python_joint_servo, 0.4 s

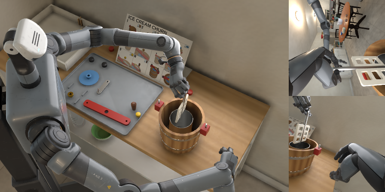R joints 42 41 -26 54 110 -58 -54, 694 -236 242, 5 49 -87, 68 62 38, 39, tips 17 19 124, 26 75 125, 6 75 124, -13 40 67. L joints 45 44 -35 90 112 -61 -107, 627 35 362, 50 -54 -68, 58 79 -21, 0, tips 17 -34 108, 25 -55 109, 6 -45 63, -14 -43 56. Torso joints 845. Base. Camera 260 -834 1572, 13 59 -79, 97 -23 -2
right.servo_j([0.734, 0.718, -0.450, 0.948, 1.915, -1.020, -0.941])
right.gripper.move(0.039)
right.move_thumb(0.017, 0.019, 0.124)
right.move_index(0.026, 0.075, 0.125)
right.move_middle(0.006, 0.075, 0.124)
right.move_ring(-0.013, 0.040, 0.067)
left.servo_j([0.794, 0.769, -0.612, 1.567, 1.962, -1.059, -1.870])
left.gripper.move(0.000)
left.move_thumb(0.017, -0.034, 0.108)
left.move_index(0.025, -0.055, 0.109)
left.move_middle(0.006, -0.045, 0.063)
left.move_ring(-0.014, -0.043, 0.056)
torso.move(0.845)
base.move(0.000, 0.000, 0.000)

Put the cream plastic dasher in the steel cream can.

right.servo_j([0.735, 0.718, -0.449, 0.945, 1.915, -1.021, -0.943])
left.servo_j([0.716, 0.748, -0.596, 1.579, 1.959, -1.020, -1.967])
left.move_thumb(0.020, -0.045, 0.103)
left.move_index(0.024, -0.045, 0.103)
left.move_ring(-0.014, -0.043, 0.057)
